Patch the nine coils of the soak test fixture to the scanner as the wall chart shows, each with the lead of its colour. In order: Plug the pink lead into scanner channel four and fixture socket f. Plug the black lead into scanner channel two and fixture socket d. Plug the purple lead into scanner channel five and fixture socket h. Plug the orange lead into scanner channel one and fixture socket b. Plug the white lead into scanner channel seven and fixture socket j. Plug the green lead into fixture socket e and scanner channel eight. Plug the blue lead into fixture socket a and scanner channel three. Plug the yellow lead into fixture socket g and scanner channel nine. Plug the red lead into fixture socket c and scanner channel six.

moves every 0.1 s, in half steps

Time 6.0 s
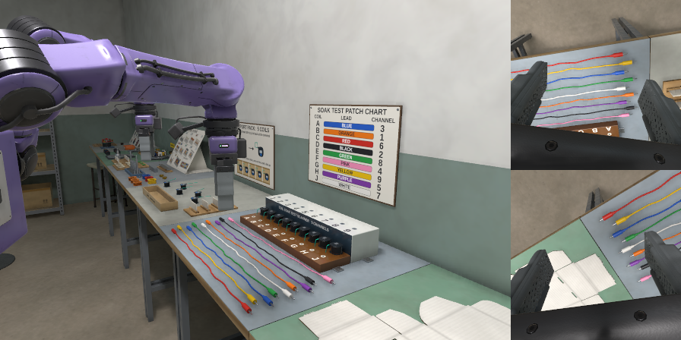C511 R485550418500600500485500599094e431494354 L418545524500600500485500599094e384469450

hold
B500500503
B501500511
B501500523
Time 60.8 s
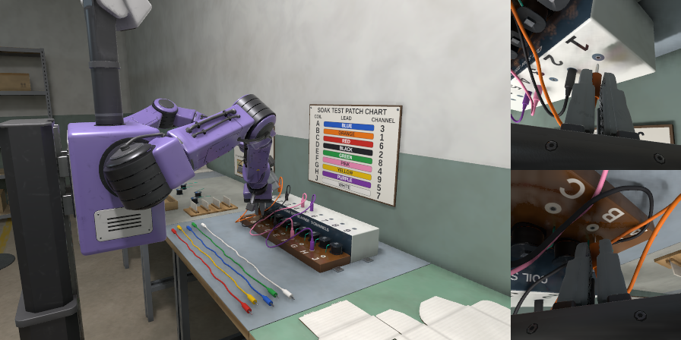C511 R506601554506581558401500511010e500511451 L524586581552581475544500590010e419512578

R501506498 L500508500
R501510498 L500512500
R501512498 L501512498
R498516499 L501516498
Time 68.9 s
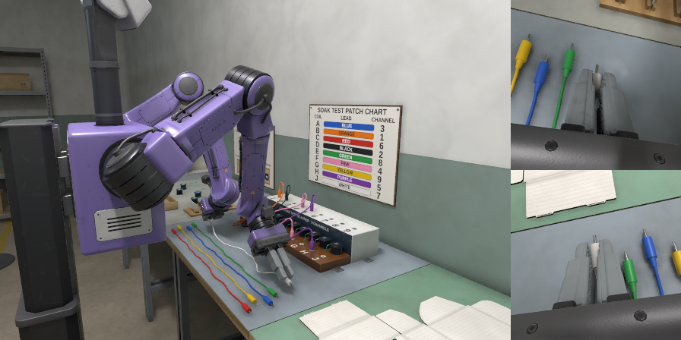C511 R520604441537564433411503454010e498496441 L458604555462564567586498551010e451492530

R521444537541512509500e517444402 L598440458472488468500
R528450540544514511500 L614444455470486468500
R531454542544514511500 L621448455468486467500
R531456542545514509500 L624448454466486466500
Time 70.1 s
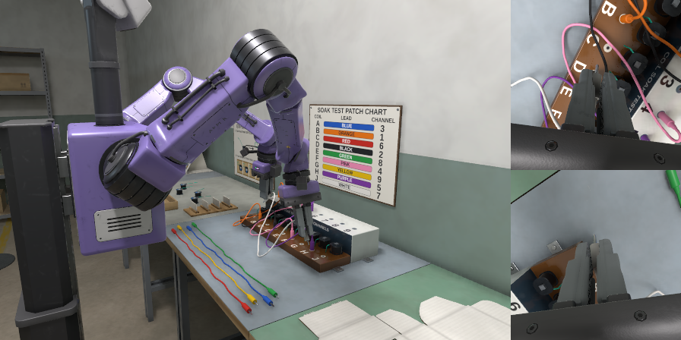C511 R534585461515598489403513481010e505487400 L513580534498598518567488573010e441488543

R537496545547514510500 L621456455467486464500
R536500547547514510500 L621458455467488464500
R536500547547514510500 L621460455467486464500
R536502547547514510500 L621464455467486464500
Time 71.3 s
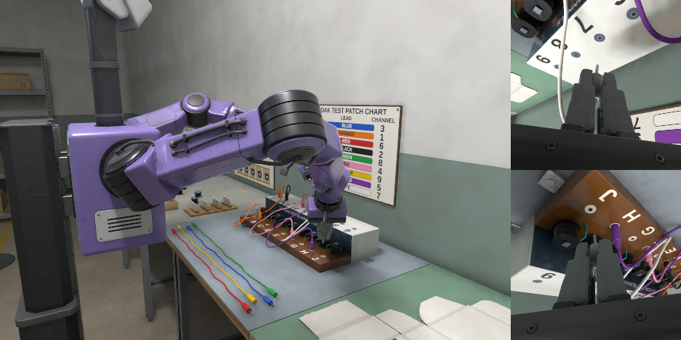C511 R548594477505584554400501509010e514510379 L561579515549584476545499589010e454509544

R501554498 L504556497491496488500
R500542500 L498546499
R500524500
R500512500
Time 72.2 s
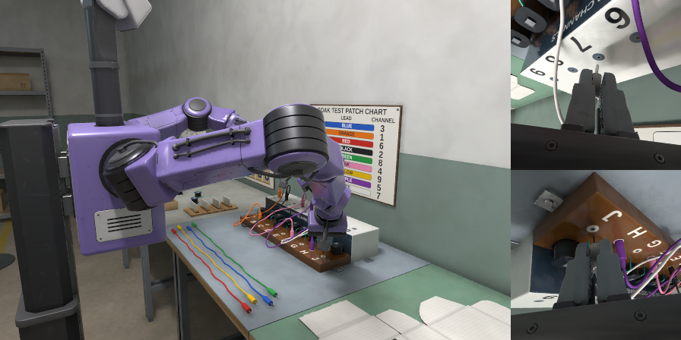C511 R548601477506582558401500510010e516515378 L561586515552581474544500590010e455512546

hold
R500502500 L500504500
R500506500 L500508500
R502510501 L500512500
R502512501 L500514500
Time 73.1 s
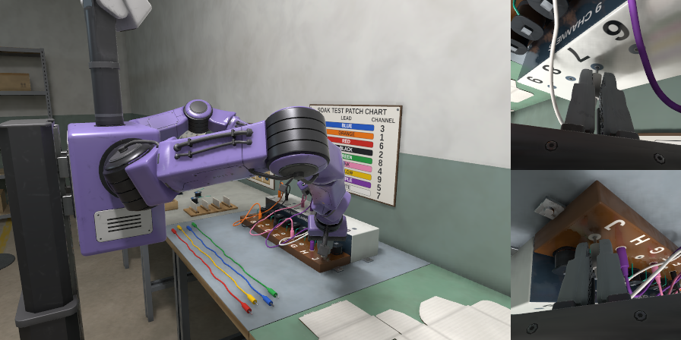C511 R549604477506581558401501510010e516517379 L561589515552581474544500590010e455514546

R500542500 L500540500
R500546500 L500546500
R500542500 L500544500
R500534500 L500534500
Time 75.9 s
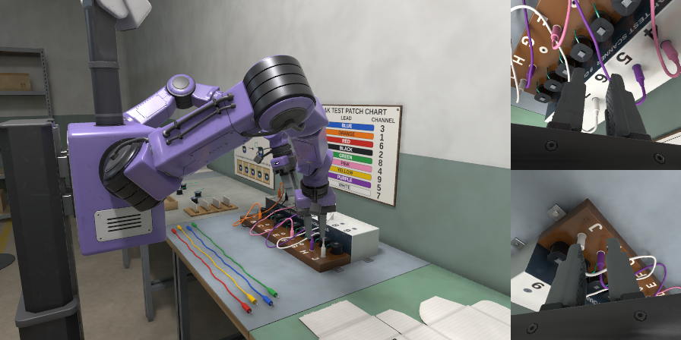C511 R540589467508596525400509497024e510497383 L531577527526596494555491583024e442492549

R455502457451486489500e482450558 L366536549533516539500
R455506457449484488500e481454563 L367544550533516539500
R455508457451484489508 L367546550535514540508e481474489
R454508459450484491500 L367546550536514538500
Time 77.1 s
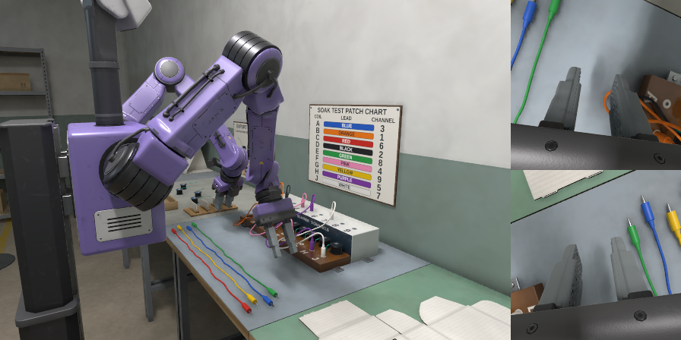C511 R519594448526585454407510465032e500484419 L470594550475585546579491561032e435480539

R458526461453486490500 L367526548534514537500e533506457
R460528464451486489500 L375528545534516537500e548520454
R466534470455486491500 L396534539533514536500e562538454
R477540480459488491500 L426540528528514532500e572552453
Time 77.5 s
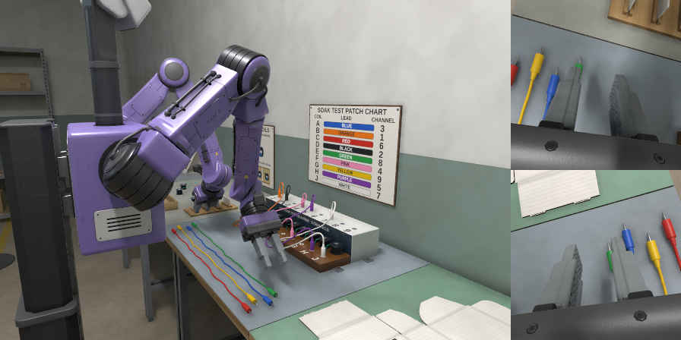C511 R513599442534569436410505456032e495488436 L451599558464569563585496553032e441482533

R486542488469490494500e491558575 L455542516523510524500e568558460
R494536494480494496500e503552549 L478536506515506515500
R497526496489496499500e510538524 L492526502509504509500
Re510522508
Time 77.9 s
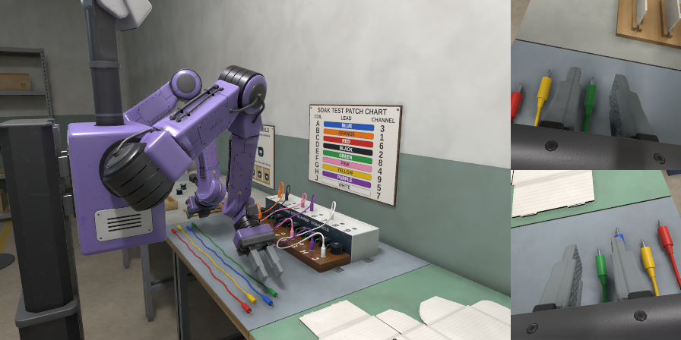C511 R511604441539558428412500452032e495496446 L445604560460558571587500549032e450490527

R498506499
hold
R499500502500500500500
R500500500
hold
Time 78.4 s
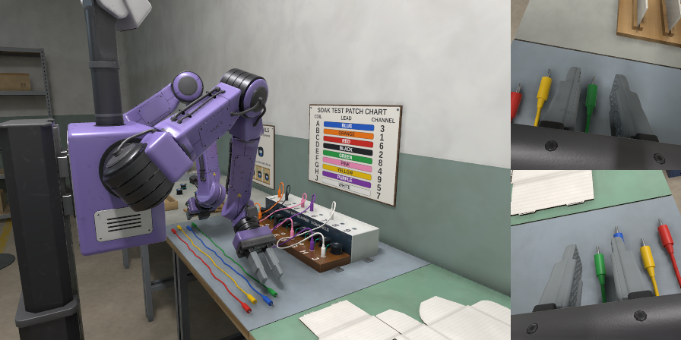C511 R511605441539558428412500452032e495497446 L445605560460557571587500548032e451491527

R500508500500500500487 L500508500500500500487
R501522498e513524505 L500522500
R503534499e522536505 L500534500501498498500
R503540499e529542502 L500538500
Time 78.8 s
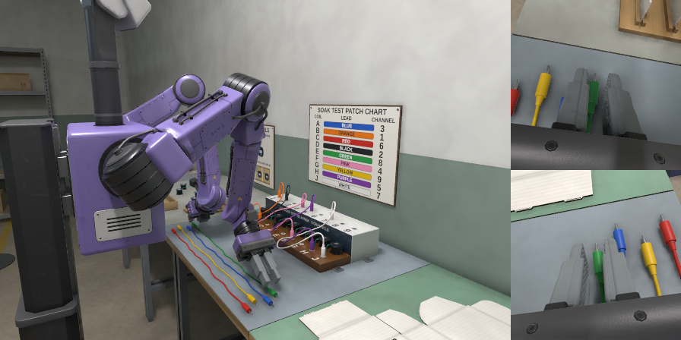C511 R511608440539557428412500452019e497499447 L445608560460557571587500549019e453493527

R503534499e525540500 L500534500
R500526500 L500526500500500500500
R498516499 L498516499
L500508500
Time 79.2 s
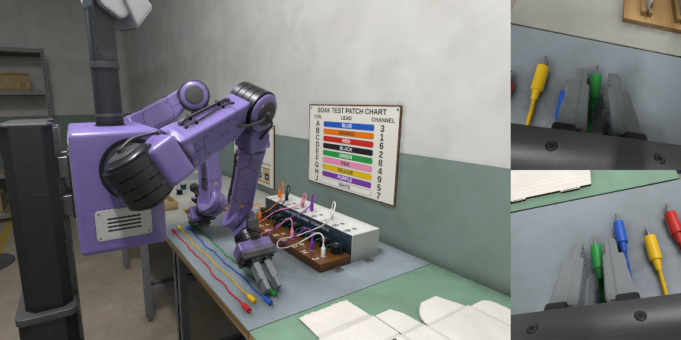C511 R511612440539557428412500452019e500504447 L445612560460557571587500549019e455498527

hold
hold
hold
R500500500498500499481 L500500500500500500481
hold
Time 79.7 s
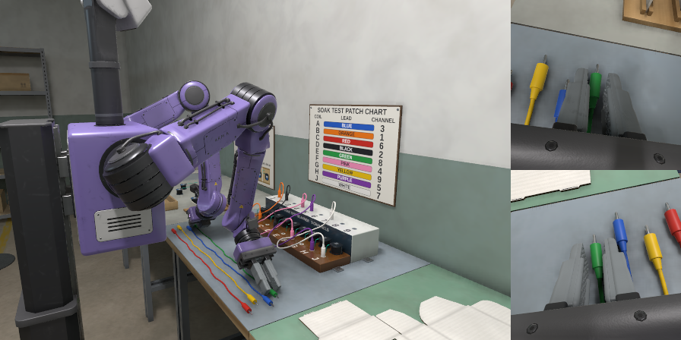C511 R511613440539557428412500452011e500505447 L445613560460557571587500549010e456498527

hold
R500500500500500500500
R499494502 L501494498
R498486504 L502486496498500499500
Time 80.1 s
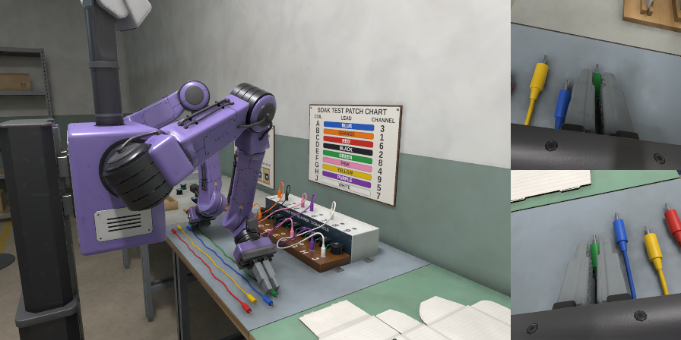C511 R511613440539557428412500452010e500505447 L445613560460557571587500549010e456498527

R499468511506502501500 L508468490496498495500
R501450519512504502500 L515450485491496491500
R510436531523506504500 L530438478485494482500
R527432547533510507500e515436419 L549434470477490476500
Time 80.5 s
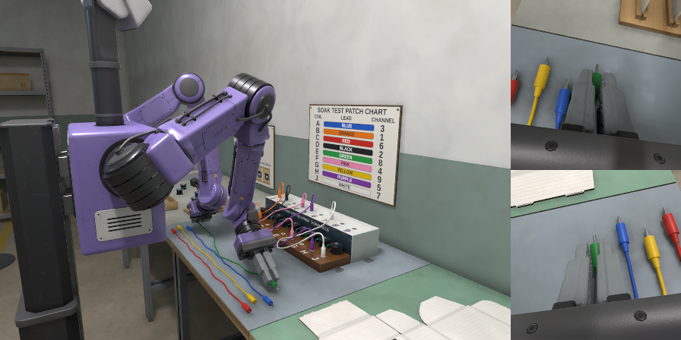C511 R512607443538561430412502453010e499498443 L447607558461562569586498550010e451491528

R543434558541512509500e523444403 L570436463472488468500
R559440571547514510500e531460398 L586442460468486467500
R569444574549514511500e529472402 L596446459466486463500
R573444579550516509500e529484411 L598448458466484463500
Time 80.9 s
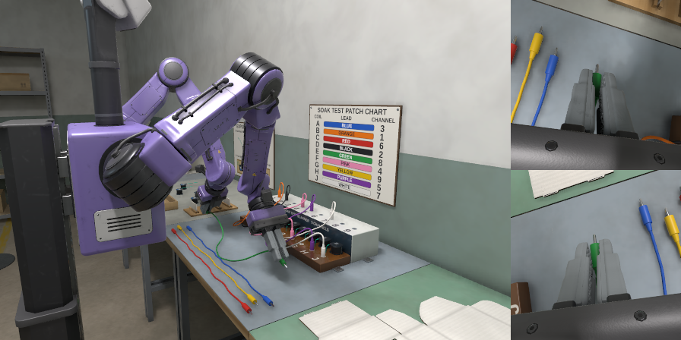C511 R519597453530577444408507461010e503491428 L458597552469577555582493557010e438480535

R571444578550516509500 L598448458464484462500
R571444578550516509500 L597448457464484462500e443488553
R572448576552514510500 L597452457464486462500e451496553
R573448574552514510500 L597458457466486463500e461504550
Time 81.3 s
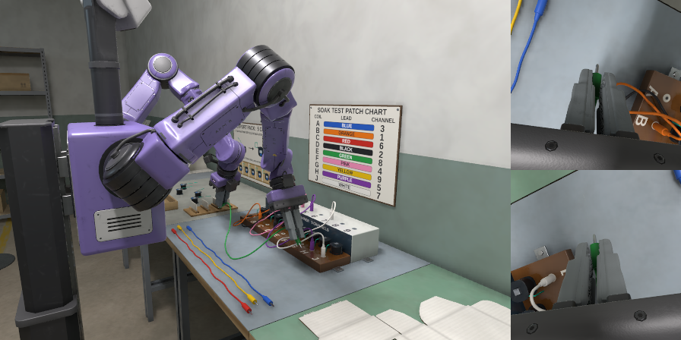C511 R530588465522591464405511471010e507490417 L473589545482591537575489565010e429477543

R573450574552514510500 L598468458466486463500
R573450574550514509500 L599478456466484463500
R573450574550516509500 L601486457464484462500
R572450576550516509500 L601492457465484460500
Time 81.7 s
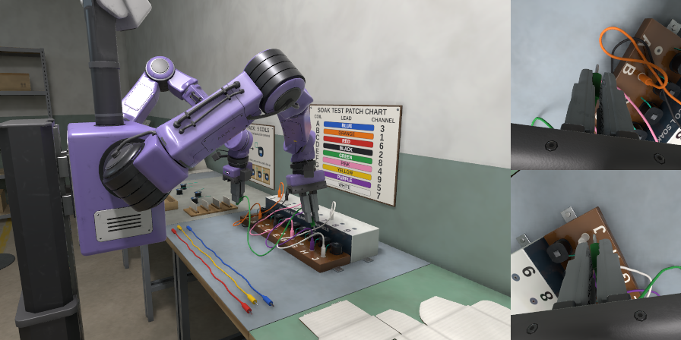C511 R541581476515598488402513482010e510493409 L489585539498598518567488573010e426480549

R572452576552516510500e524536472 L601496457465486460500
R573454574552514510500e526540478 L599500456465486460500
R573462574552514510500e527546485 L599502456464486462500
R574472573552516510500e525548491 L599508456464484462500
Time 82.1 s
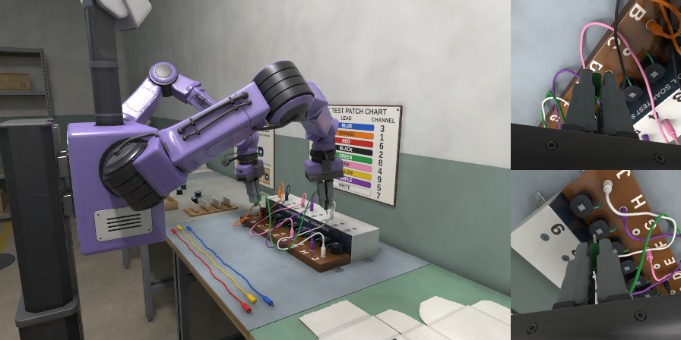C511 R553573488509599514401510493010e514499406 L504585532518598500558489581010e428484554

R571490573552516510500e526556498 L597516457464484462500
R570508573552516510500e527562501 L591524459464484462500
R561526563550514509500e527570497 L579532464467486461500
R548542549548514508500 L561544472467486464500
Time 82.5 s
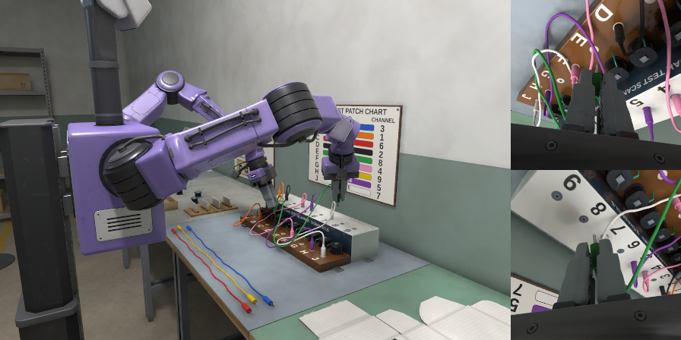C511 R564573499506592539400505504010e518508406 L519587525537592484550495587010e432491557

R532554529542512507500 L539554483472488468500
R518562512534510505500 L518562492477490476500
R505560503521506503500 L505560496486494483500
R500550500511504501500 L498552499
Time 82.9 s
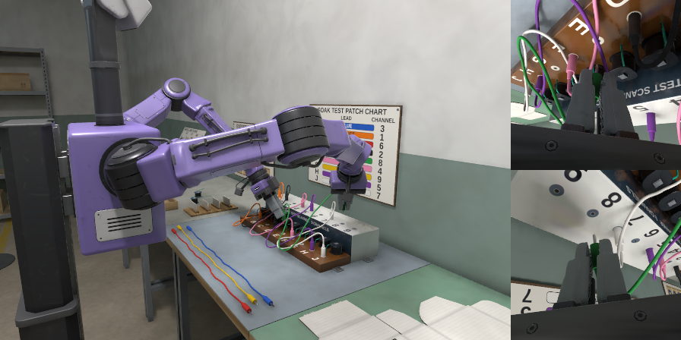C511 R568582502506583556401501510010e521517402 L524596523551582475544500590010e435496559

R498534499 L496536498
hold
hold
R497504501
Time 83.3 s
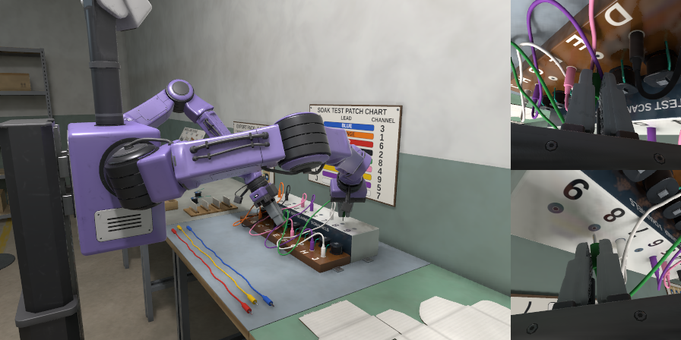C511 R568586502507582557401501511010e521519402 L523600523553581475544500590010e438497557

hold
L500500500
R500500500
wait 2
L500502500
hold
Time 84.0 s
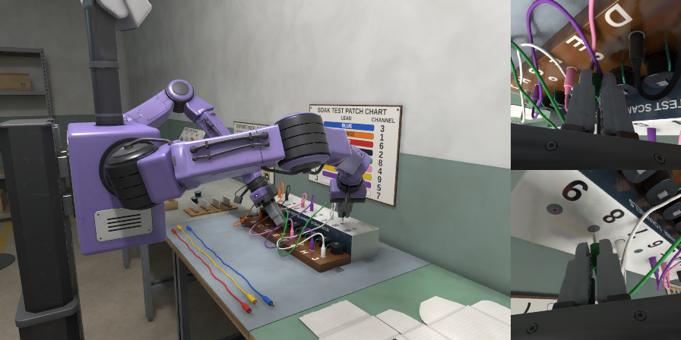C511 R568586502507582557401501511010e521519402 L523600523553581475544500590010e438497557

hold
hold
hold
R500502500502500501500 L498504499
R500506500 L498508499
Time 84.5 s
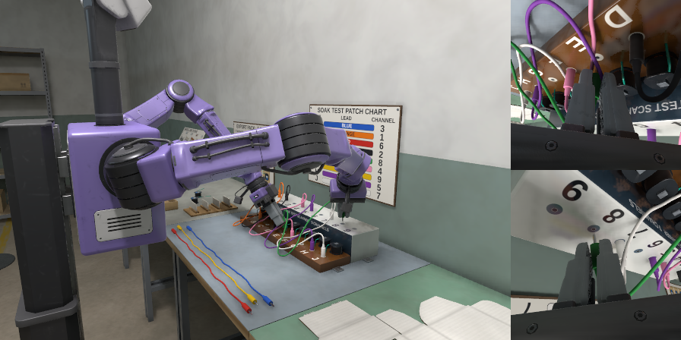C511 R568586502507582557401500511010e521519402 L523601523553581475544500590010e438497557

R500510500 L498512499
R500512500 L498512499497500501500
R500514500 L500516500
R499518502 L499518502
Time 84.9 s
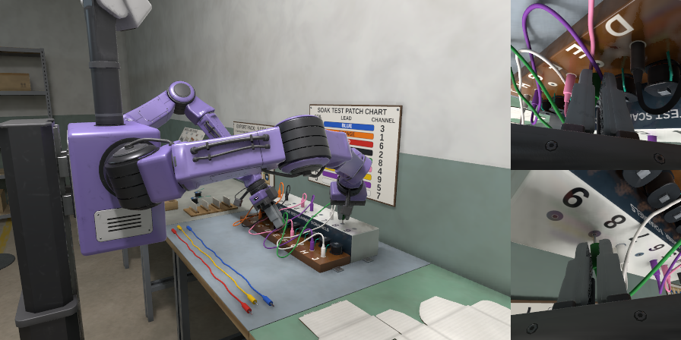C511 R568588502506581558401500511010e521520402 L523603523552581474544501590010e439498558

R499516502 L499514502500500500500
L500510500
hold
R500508500499500502500 L500508500
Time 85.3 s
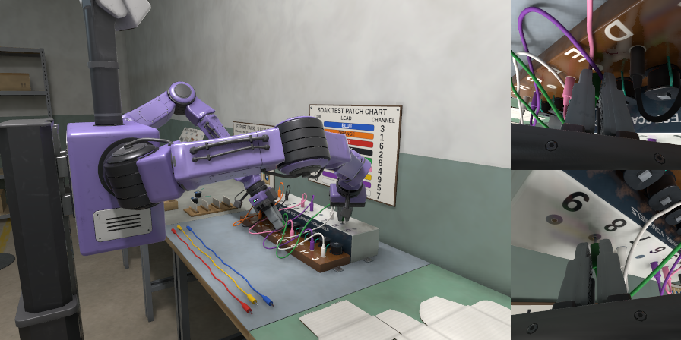C511 R568589502507581558401501511010e521521402 L523604523553581474543500590010e440499557

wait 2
R500518500 L500518500
R500528500 L500528500
R500540500 L500540500
R500546500 L500544500
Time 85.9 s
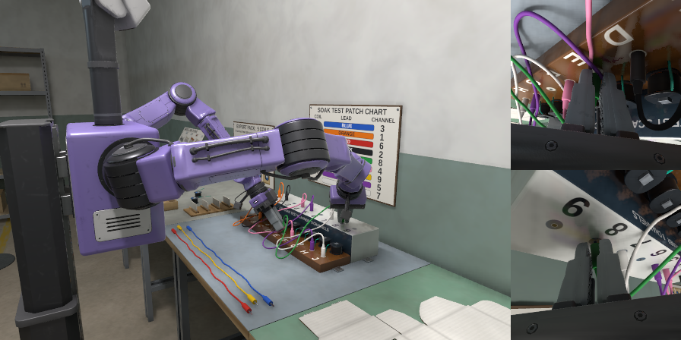C511 R568590502507580559401500511010e522522402 L523605523554580474543500590010e441500557

R500544500 L499544502
L499534502
R500528500 L499522502
R500508500 L499510502
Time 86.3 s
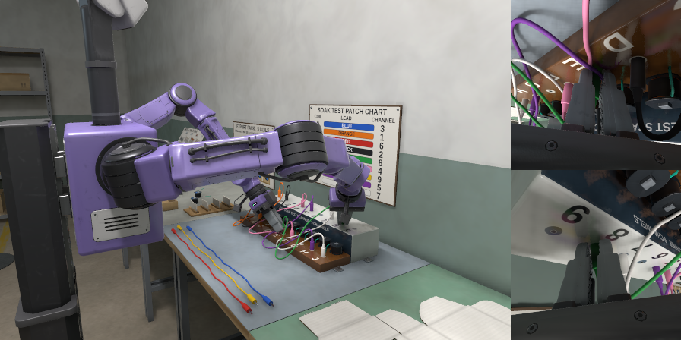C511 R568592502508579560401501512010e522523402 L523606523555579474543500590010e442500556

R500502500 L499502502
R500498500 L499498502
R500496500
hold
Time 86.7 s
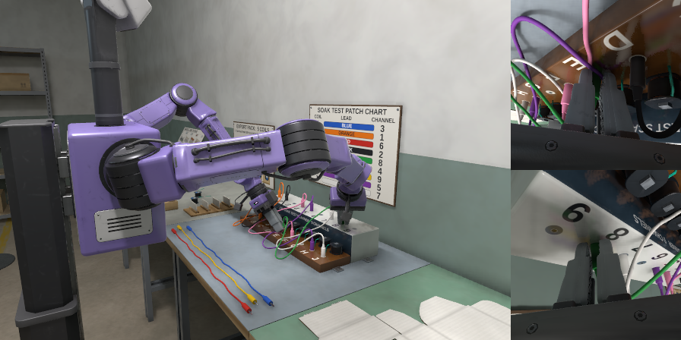C511 R568592502506581558401500511010e522522403 L523606523552581474544501590010e441500557

hold
hold
R498496499500500500514 L499498502500500500514
hold
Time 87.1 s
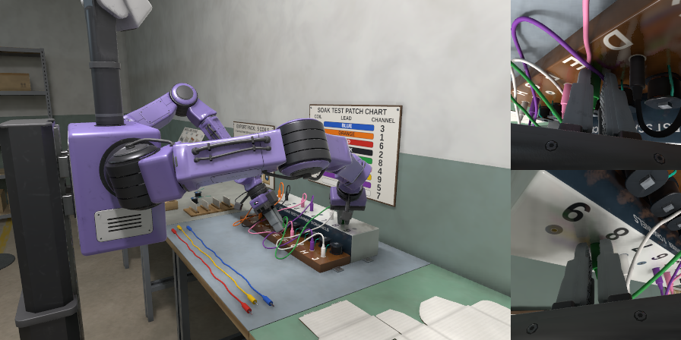C511 R568592502506581558401500511011e521522403 L523606523552581474544501590012e440500557

hold
hold
R501494498 L499494502
R500482496 L495480502
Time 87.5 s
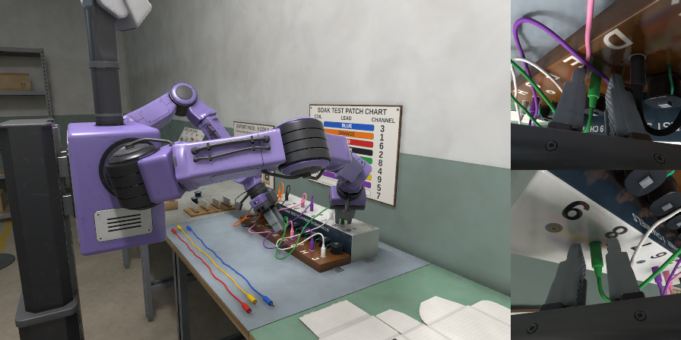C511 R568591502506581558401500511024e521521403 L523606523552581474544501590023e440500557

R498460487496498500500 L488460505504502502500
R491440479492496498500e493466480 L476436510508504507500e454468518
R479430463481494497500e487450477 L463428514513506514500e445462518
R464434448472492494500 L446430519520508522500e443456512
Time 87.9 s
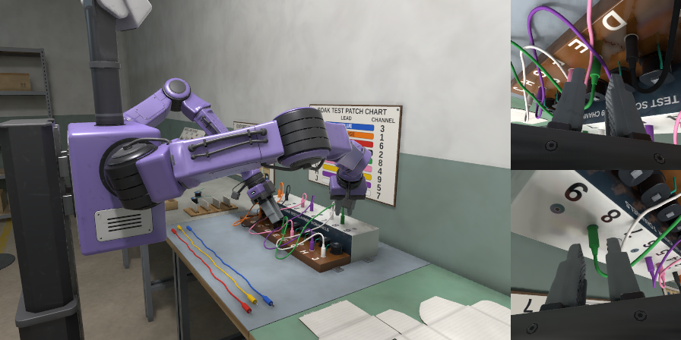C511 R566582499506584554400501509024e521517400 L520597525549584477545499589024e435496559

R449450435461488492500 L432442524526512528500e449454502
R440466426455486491500 L419454526530514532500e455452491
R434482420452486492500 L412466527533516536500e463454484
R431498419450486491500 L408476530534514537500e470456476
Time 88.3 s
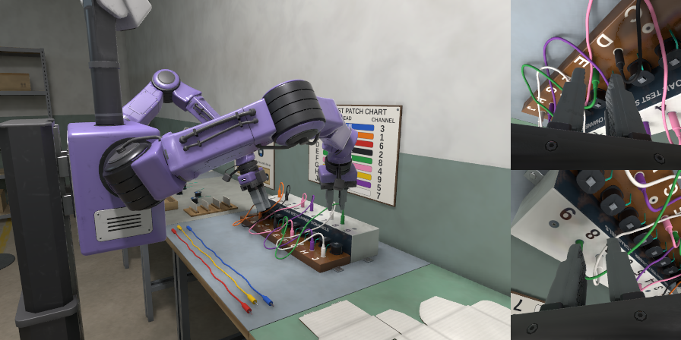C511 R558577488507594534400507501024e517506397 L508590529533594488552493585024e427488559

R431514419450486491500 L406486530534514537500
R430528420448484490500 L405496532534514537500
R431538421448484490500 L405502532534516537500
R431542421448484490500 L402508533535516540500
